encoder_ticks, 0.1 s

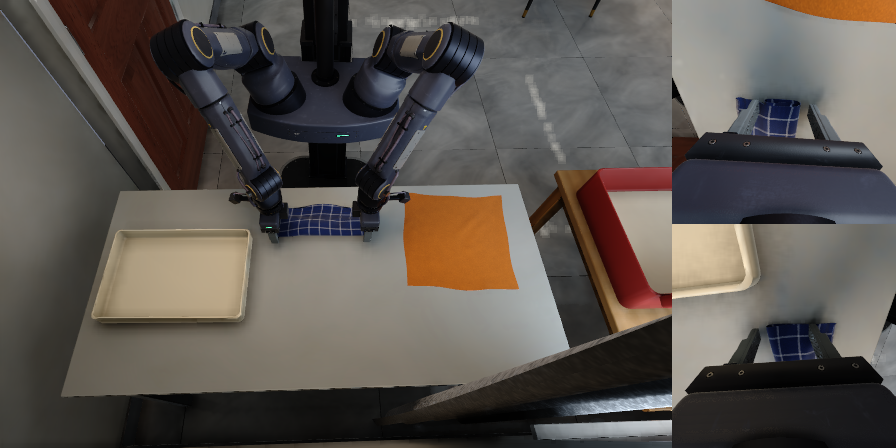R joints -3 54 5 103 -45 35 -44, 456 -126 18, 0 0 -100, -100 -2 0, 70. L joints -2 53 5 106 -48 33 -41, 445 135 20, 0 0 -100, 100 2 0, 70. Torso joints 517. Base. Camera 975 48 986, -48 0 -88, -2 100 1
2013,2664,2106,3215,1530,2442,1542,70,2021,2646,2103,3249,1507,2426,1586,70,517,0,0,2048

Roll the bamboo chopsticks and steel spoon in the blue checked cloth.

2006,2674,2094,3215,1522,2429,1553,30,2022,2659,2098,3243,1503,2419,1588,30,517,0,0,2048
